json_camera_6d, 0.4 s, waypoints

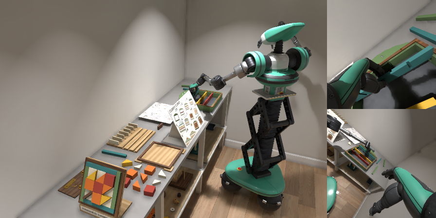R 918 -556 2447, 1 90 43, -95 -13 29, 96, tips 15 -12 123, 21 106 124, 4 106 125, -13 107 122, -28 104 102. L 289 -145 2653, 0 89 45, 91 19 -36, 7, tips 14 -36 124, 24 -58 126, 6 -58 125, -10 -43 56, -22 -42 51. Base. Camera 1089, 0 -90 -43
{"right": {"position": [0.918, -0.556, 2.447], "rotation": [-0.315, 0.407, -0.857, -0.949, -0.126, 0.289], "gripper": 0.096, "thumb": [0.015, -0.012, 0.123], "index": [0.021, 0.106, 0.124], "middle": [0.004, 0.106, 0.125], "ring": [-0.013, 0.107, 0.122], "little": [-0.028, 0.104, 0.102]}, "left": {"position": [0.289, -0.145, 2.653], "rotation": [0.407, -0.413, 0.815, 0.913, 0.189, -0.361], "gripper": 0.007, "thumb": [0.014, -0.036, 0.124], "index": [0.024, -0.058, 0.126], "middle": [0.006, -0.058, 0.125], "ring": [-0.010, -0.043, 0.056], "little": [-0.022, -0.042, 0.051]}, "base": [0.000, 0.000, 0.000]}

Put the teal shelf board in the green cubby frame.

{"right": {"position": [0.918, -0.557, 2.448], "rotation": [-0.315, 0.407, -0.857, -0.949, -0.126, 0.289], "gripper": 0.096, "thumb": [0.015, -0.012, 0.123], "index": [0.021, 0.106, 0.124], "middle": [0.004, 0.106, 0.125], "ring": [-0.013, 0.107, 0.122], "little": [-0.028, 0.104, 0.102]}, "left": {"position": [0.288, -0.143, 2.651], "rotation": [0.408, -0.414, 0.814, 0.913, 0.190, -0.361], "gripper": 0.000, "thumb": [0.017, -0.045, 0.122], "index": [0.023, -0.053, 0.124], "middle": [0.006, -0.054, 0.123], "ring": [-0.010, -0.043, 0.056], "little": [-0.021, -0.042, 0.051]}, "base": [0.000, 0.000, 0.000]}
